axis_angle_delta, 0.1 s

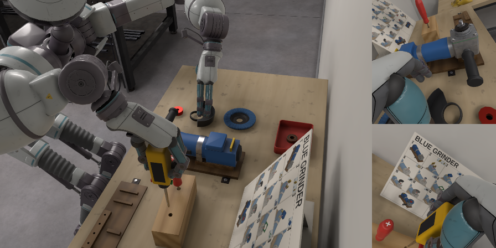R 676 -473 258, -2 0 -100, 99 -10 -2, 35, tips 17 29 153, 34 83 155, 9 87 155. L 650 -4 86, -18 -5 -98, -26 97 0, 119, tips 21 21 147, 30 -137 149, 6 -138 150. Base. Camera 908 -952 817, -25 72 -65, 96 25 -9

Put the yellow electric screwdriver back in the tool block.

right position: 0.0 0.0 -0.7; rotation: -0.93 -0.37 0.00 0.7; gripper: 2.0; thumb: 0.8 4.5 -1.7; index: -0.3 -2.0 -0.7; middle: -0.1 -2.2 -0.9
left position: 0.0 0.0 0.0; thumb: 0.0 0.0 0.0; index: 0.0 0.0 0.0; middle: 0.0 0.0 0.0
base: 0.0 0.0 0.0
